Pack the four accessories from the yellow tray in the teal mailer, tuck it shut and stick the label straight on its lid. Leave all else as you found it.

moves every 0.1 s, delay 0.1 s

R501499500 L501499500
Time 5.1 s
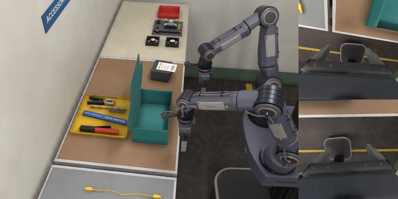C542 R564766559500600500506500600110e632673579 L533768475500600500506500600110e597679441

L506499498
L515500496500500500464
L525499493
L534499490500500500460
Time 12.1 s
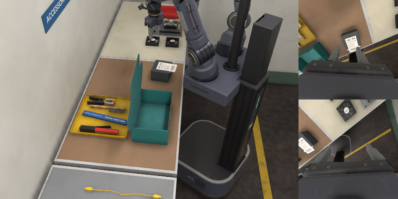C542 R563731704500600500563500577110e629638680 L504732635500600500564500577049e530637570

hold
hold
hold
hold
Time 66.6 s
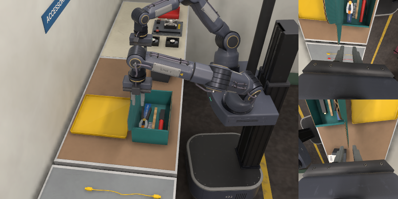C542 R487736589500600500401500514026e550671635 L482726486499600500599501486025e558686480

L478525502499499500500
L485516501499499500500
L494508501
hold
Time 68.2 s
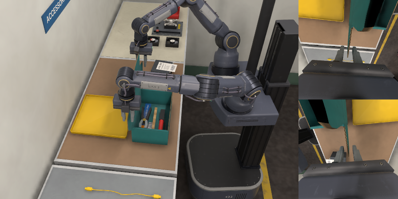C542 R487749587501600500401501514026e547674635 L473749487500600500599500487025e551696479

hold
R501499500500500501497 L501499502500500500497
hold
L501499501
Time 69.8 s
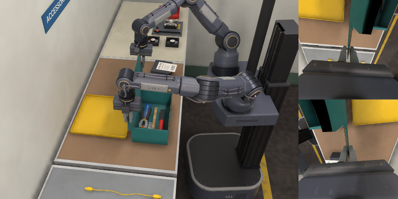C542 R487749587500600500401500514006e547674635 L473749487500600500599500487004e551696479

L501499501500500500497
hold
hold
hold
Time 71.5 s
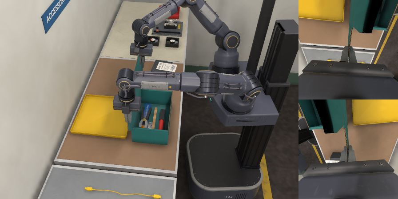C542 R487749587500600500401500514003e547674635 L473749487500600501599500487002e552691483

R502500501500501500500 L502499501499499500500e500490511
R505500500500507500500 L505499500499494500500e503491506
R509500499500513500500 L509499500499487500500
R512500498500518500500 L513499501499482500500
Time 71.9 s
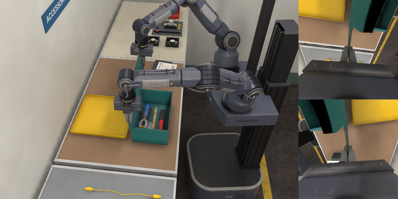C542 R488749587500600500403500523003e549673635 L475749487500600501600500497002e554686485

R513500497500521500500 L514499502499479500500
R514500495500524500500 L515499503499477500500
R514499493500526499500 L516499505499474499500
R514499491500527499500 L516499507499473499500
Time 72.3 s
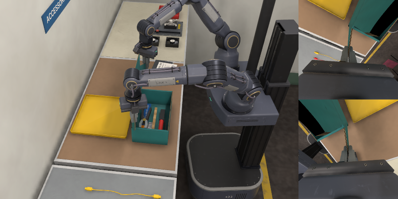C542 R494749585500600500417500555003e552669633 L481749488499600501595500532002e559681485

R514499489500529500500 L516499509499471499500
R513500488500530500500 L516499511500471500500
R512499486500530499500 L515499512500470500500
R509499485500530499500 L514499514500470499500
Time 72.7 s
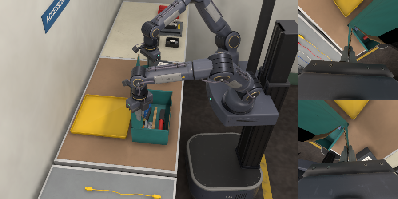C542 R499749579499600500449500586003e556666629 L487750491499600500572500570002e565675487

R508499485500530499500 L512499515500471499500
R506499485500528500500 L510499515500473499500
R504499485500527500500 L509499515500474500500
R502499486500524500500 L507499515500476500500
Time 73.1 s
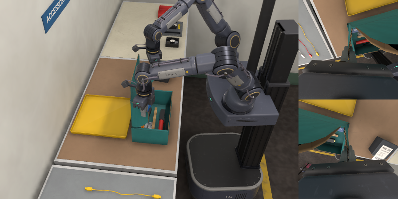C542 R501749572500600500489500599003e557665622 L491749497499600500537500593002e567670490

R501499488500522500500 L505499514500477499500
R500499490500519500500 L503499513500481499500
R501500491500517501500 L504499511500484501500e501499502
R506504495501510507500 L508503506501491506500
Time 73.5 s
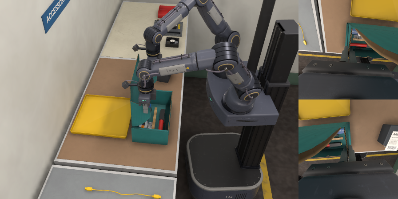C542 R501749567500600500519500598003e557666617 L493750502499600500507500600002e568669493

R513509498502503514500 L513508501502497513500
R517513499503500519500 L518513499502500518500
R518517499503500522500 L519516498503500521500
R518521499503500525500 L518520498503500524500
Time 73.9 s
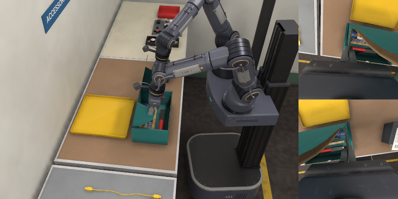C542 R508755566473596504522502598003e569659614 L499755502473596504505498600002e584662491

R517524499504500525500e533492468 L517523499503500525506
R514525499504500523500e533500456 L514524499503500523500
R512525500503500522500e540508442 L512525500503500522500
R508522500503501519500e541516439 L508521501503500518500
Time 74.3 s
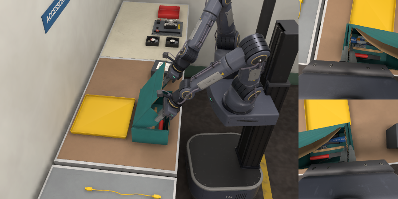C542 R514765565440580508520505598003e585658596 L505765501439579508506495600003e592660490

R506518500502501516500 L506518501502500515500
R503510501501500509500 L503510501501500508500
hold
hold
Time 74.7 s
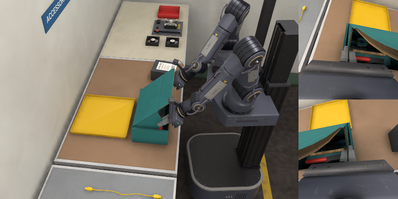C542 R515769565428569509518506598003e597665580 L507769501428569509507494600002e588661490

hold
R501501501500501500521
hold
hold
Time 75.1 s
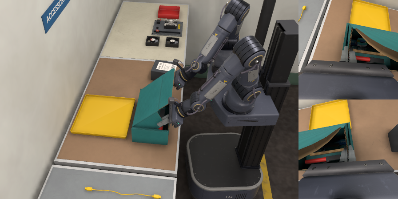C542 R515769565428569510519506598003e597665580 L507770501428569509507494600002e588661490

hold
hold
hold
R501498501
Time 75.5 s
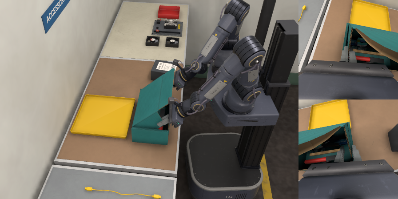C542 R515770565428569510519506598024e597665580 L507769501429569509507494600002e588661490

R507493500500499500500
R514487500501499499500
R519482501502498499500
R520480503504496500500
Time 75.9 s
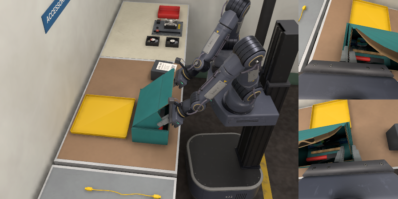C542 R520765565429570510517504598024e599661586 L507769501429569509507494600002e588661490

R517483509508492499500
R511488515514487498500
R505489520523478497500
R500489520530471496500
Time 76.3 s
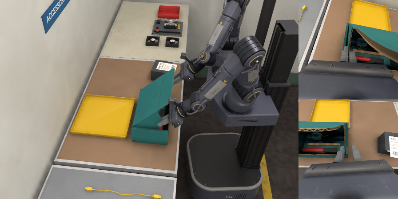C542 R525759570429570510496482598024e601655597 L507769501429569509507494600002e588661490

R497489520533468496500
R497489520532467495500
R499490518523471489500e481491549
R500491516513476483500e473494563
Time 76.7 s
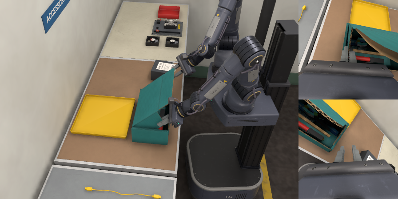C542 R524754578432573507451448570024e595651613 L507769501429569509507494600002e588661490

R500492513501486478503e477499561
R503494504485501474500e484503548
R505496496474513471500
R505496493469518470500
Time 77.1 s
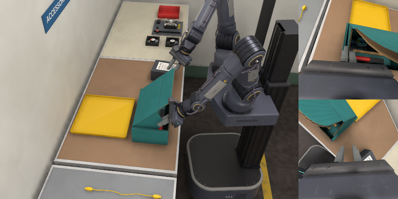C542 R525752580463592489435483574027e587652636 L507769501429569509507494600002e588661489

R505495491467520469500
R504493491468521469500
R503492491468521469500
R503491491468520470500
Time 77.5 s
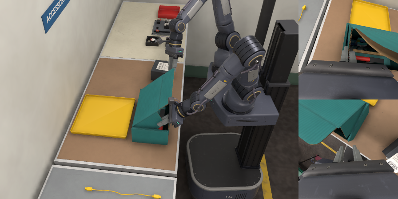C542 R526749576497587450467546583027e580656646 L507769501429569509507494600002e588661490

R501490491467521469503
R500489491467521469500
R499488492467521469504
R498486493467522469500
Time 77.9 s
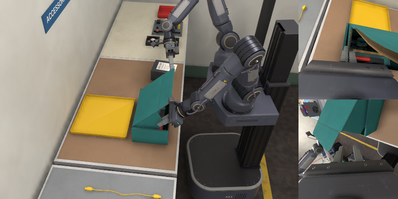C542 R526745572507551414520583552031e570662655 L507769501429569509507494600002e588661490

R496486494467522469500
R494487495468520470500
R493489491472518473500
R494492482483512483500
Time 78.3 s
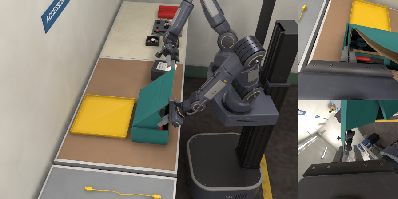C542 R523739569492507401565576500031e560673664 L507769501429569509507494600002e588661490

R496496475492506492500
R498499476
R499499482499500500500
R500499492
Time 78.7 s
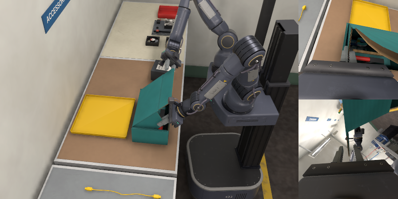C542 R522738559487500401570571491031e553677661 L507769501429570509507494600002e588661490

hold
hold
R501500500500500500494 L501500501500500500521
hold
hold
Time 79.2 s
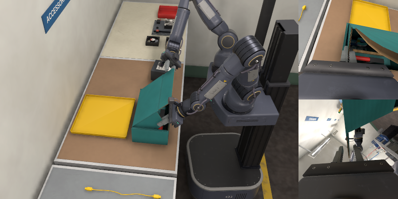C542 R522738559487500401570571491031e553678661 L507770501429569509507494600005e588661490

R501499501
hold
R501499501500500500494
hold
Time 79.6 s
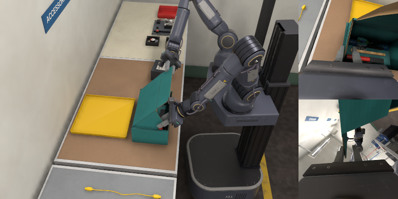C542 R522738559487500401570571491019e553677661 L507770501429570509507494600023e588661490

R501500500500500500494
hold
R501500500500500500496
hold
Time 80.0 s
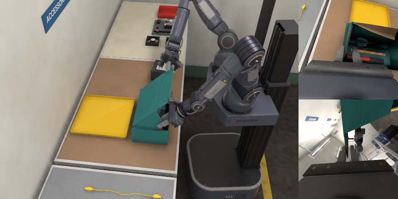C542 R521738559487500401570571491008e553678661 L507770501429570509507494600023e588661490

R501500501500500500497
hold
R502500501500500500497
hold
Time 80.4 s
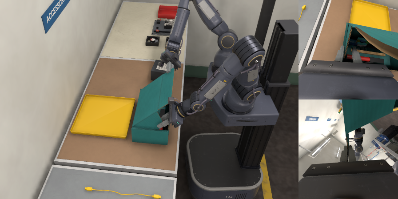C542 R521738559487500401570571491002e553678661 L507770501429570509507494600023e588661490

hold
R501499501500500500504 L503497500500501500500
L509491499499501500500
L516485498498502501500
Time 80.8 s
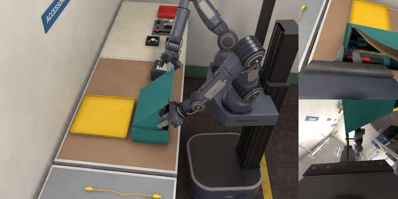C542 R522738559487500401570571491002e553677661 L507769501429570510508494600023e591660490

L520481496497503501500
L518482492497503500500
L511486484497503500500
R502500500500500502500 L505491476497503500503
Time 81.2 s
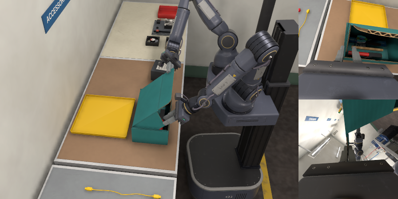C542 R521738559487500401570571491002e553678661 L515762498429570509511498599023e603657492

R504502500501500507500 L500495469498503500500
R505504500502500512500 L496499465498503500500
R506505500502500514500 L496499471496508498515
R506506500502500516500 L496496486492515495500e491500501
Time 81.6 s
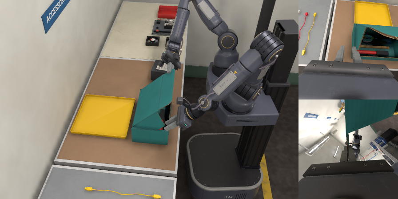C542 R523740559487500401560579492002e552678661 L514760484429570511517502599033e603658490

R505506500502500516500 L497495497489520494500e490498506
R505507500502500519500 L496494501487524493513e489499506
R506511500503500525500 L496493503484529491500
R506512500504500528500 L496493504482531490513
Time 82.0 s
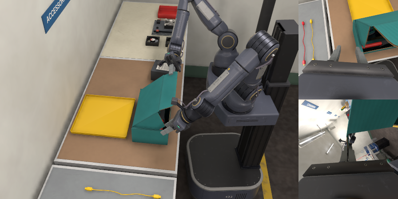C542 R525743558487500401538592495002e550681660 L512758482441579519548514587051e598657492

R504511500503500525500 L497494503484526492500
R502508500503500520500 L499495503489519494500
R501508501503500518500 L499495503491517495500
R501508501502500518500 L498495503491518495513
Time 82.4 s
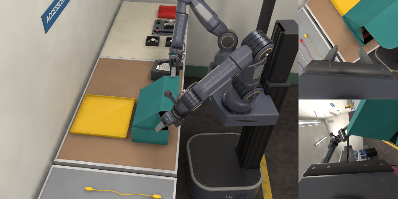C542 R526747558486500401505600499002e547684660 L510755483458589520577523559064e593657496

R501510501503500521500 L497495503488521494500
R500512501504500526500 L496493503485526493500
R499513501504500528500 L496491508484530491512
R497513501504500530500 L497490515482532490500
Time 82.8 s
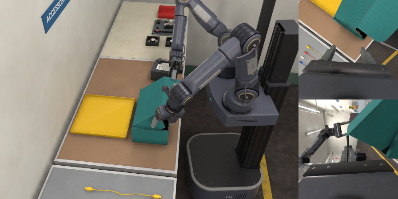C542 R527752558486500401472596504002e543688659 L509753485474595514594522525084e582656510

R496513501505500531500 L499492528484528492500e479500559
R495512501505500529500 L503496543490517495500e492500558
R495511501504500526500 L506499552496508498500e501501556
R495509501504500522500 L507501554499502499500e505503554
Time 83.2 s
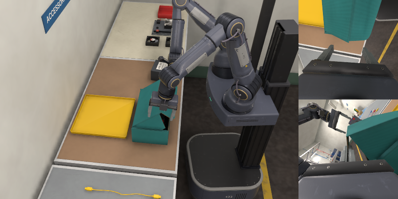C542 R525757558487499401434575508002e540692659 L509751499487599502598513488089e578656534

R496506501503500517500 L508502555500500500503e507507557
R498503501 L508502555e509512558
R499501501501500502500 L507504549500500500494e509514550
L504511537e504512532
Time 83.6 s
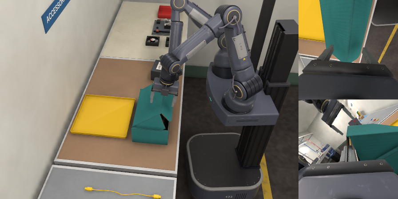C542 R524759558487499401421561510002e539694658 L512752523487599501598513487089e582660558

L502515524501500500494e499508516
L501516514e495506508
L500512507e495504504
L500505503500500500494e497502500
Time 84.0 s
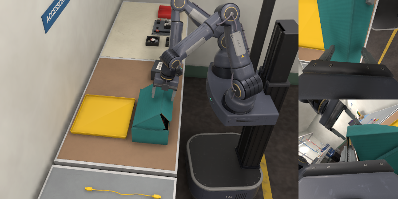C542 R524759559487499401421560510002e539694658 L512758532487599502598513487083e581663564

L501501501500500500494
L501499500
hold
L501499500500500500495
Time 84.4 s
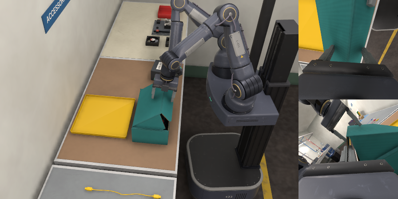C542 R524759559487499401421560510002e539694658 L512759533487599502598513487080e581663563

hold
hold
hold
hold
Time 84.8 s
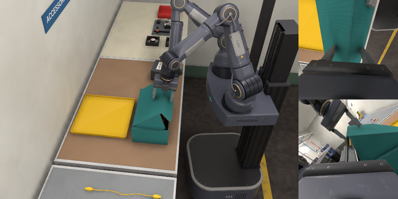C542 R524759559487499401421560510002e539694658 L512759533487599502598513487075e581663564

hold
L500500498
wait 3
R500500501501500500511 L501499499500500500495
hold
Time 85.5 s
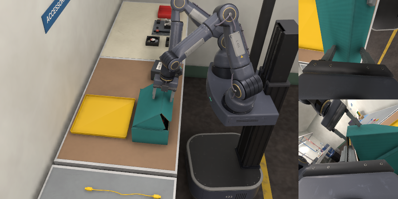C542 R524759559487500401421560510002e539693658 L512759533487599502598513487075e581663563

L501500500
hold
hold
hold
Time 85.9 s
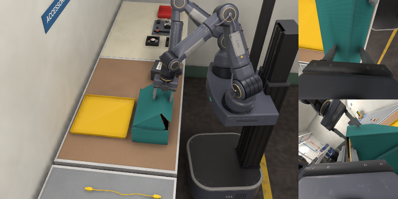C542 R523759559487500401421560511013e539693658 L512759532487599502598513487070e581663563

R502499504
R504500515
R505500530499501498500
R507499544498502495500
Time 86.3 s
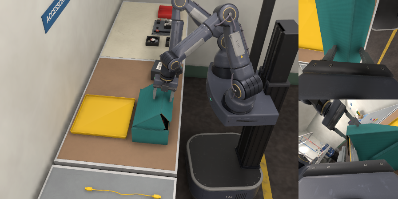C542 R525759566486500401422561511013e542692662 L512759532487599502598513487070e581663563

R509498553497503491500 L500501500500500503495
R512498558496505485500 L500503500501500507500
R514498559495506480505e527488523 L500506500502500511494
R515498558494507478500 L500507501502500513500
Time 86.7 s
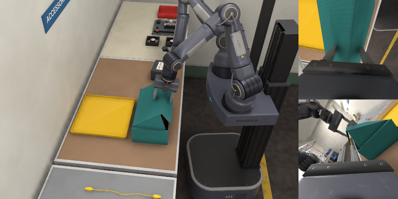C542 R529759590479498402437577512013e553687674 L512760532479598503597521487070e583661562

R515500559493509476509 L499507501502500514500
R516503559492510475500 L499506501502500513500
R516508558491509475512 L499505499502500511500
R516514557492509477500 L501505499501500508494
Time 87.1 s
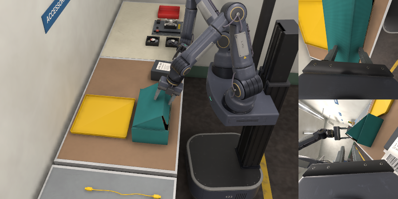C542 R536760616464498407470595509025e565685683 L512762533463593505592538488064e587657554

R515519554493508479500 L501506499501500506500
R514522548494507483500 L502508499501500507497
R511522539495505487500 L503512500502500508500
R507517526497503492500e498517510 L503512500502501508500
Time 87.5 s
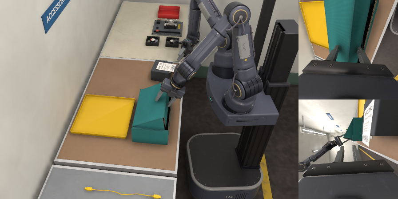C542 R542769637454500411496600502025e569691690 L513766533453588506587547489057e588653542

R504511515498502496500 L504510499501501507500
R502505506 L504507499501500505500e495502432
L505506500501500501505e495504463
L506509500500500496500
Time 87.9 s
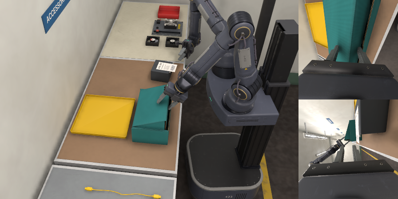C542 R543772642453500412500600500025e568694692 L514769532447584507584554489057e585653518

L504504500500500494500
L499494500500500497500e505500565
L497492500499501498500
L500496499499501497500
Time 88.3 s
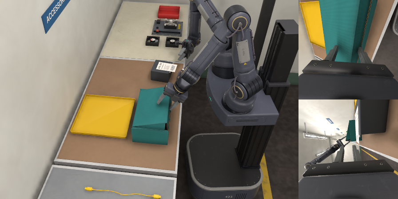C542 R543772642453500412500600500025e568694692 L515769533452588507587548488062e586653539

L502498499499500493508
L506499499498500488500
L509501499498500484504
L509503498498500482500
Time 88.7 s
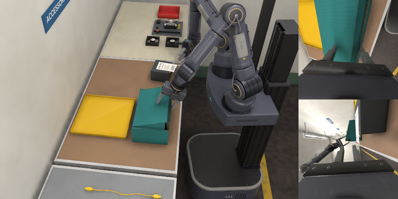C542 R543772642453500412500600500025e568694692 L516769533467594505594533487074e584659558

L508505497497500482500
L507507497497499484500
L506510497498499487500
L504513498499500491500
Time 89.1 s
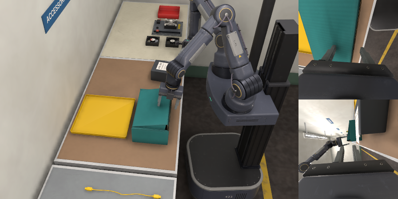C542 R543772642453500412500600500025e568694692 L519772532490600501599510487075e576667567

L503514499500500495500
L502512499500500497500
L502509499
L501507499
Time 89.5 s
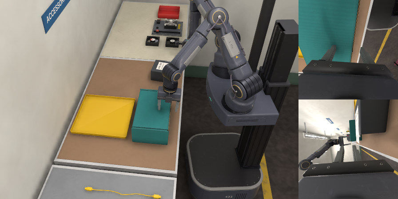C542 R543772642453500412500600500025e568694692 L519777532496600500599504487075e572670568

L501505499
hold
hold
hold
hold
